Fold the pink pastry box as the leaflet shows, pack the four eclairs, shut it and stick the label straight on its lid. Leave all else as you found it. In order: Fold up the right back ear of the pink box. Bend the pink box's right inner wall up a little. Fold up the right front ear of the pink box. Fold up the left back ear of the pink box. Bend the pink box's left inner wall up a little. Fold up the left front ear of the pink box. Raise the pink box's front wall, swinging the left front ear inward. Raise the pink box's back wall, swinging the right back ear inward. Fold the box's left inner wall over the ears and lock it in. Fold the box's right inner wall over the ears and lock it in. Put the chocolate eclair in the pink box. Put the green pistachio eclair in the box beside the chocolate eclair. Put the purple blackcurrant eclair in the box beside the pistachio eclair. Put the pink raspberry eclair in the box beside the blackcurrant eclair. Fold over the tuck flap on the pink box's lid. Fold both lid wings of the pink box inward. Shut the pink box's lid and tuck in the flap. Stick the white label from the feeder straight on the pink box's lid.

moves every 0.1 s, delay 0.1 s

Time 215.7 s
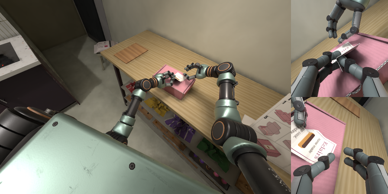C556 R566628387449558563540451578017t500482646i512516646m488516646e570596275 L542629375581528552532553422000t500506644i512495646m488497645e463628273

R509500481 L500498500501503500500m500506497
R516503467 L500496502500506500500t500494498i500505498
R513510472 L501494503500509500500
R506514487 L502494504499510501500
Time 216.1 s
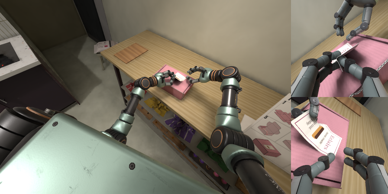C556 R571630378449559563540451577017t500482646i512516646m488516646e571604268 L542628376584528546526553420000t500506645i512495646m488497645e460627278

R500510498 L503492506498511502500t500496498i500504498m500505498
L504490507496510503500
L506489507496508504500
Rt500497501 L507490506496506505500i500503499
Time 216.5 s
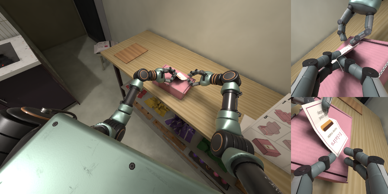C556 R571632378449558563540451577015t500484645i512516646m488516646e572605267 L544624379589533533513551415000t500506645i512495646m488497645e460624289

L508490506495505505500
Rt500496501 L507491506495503505500
L505491505496501504500
Rt500496501 L503493503
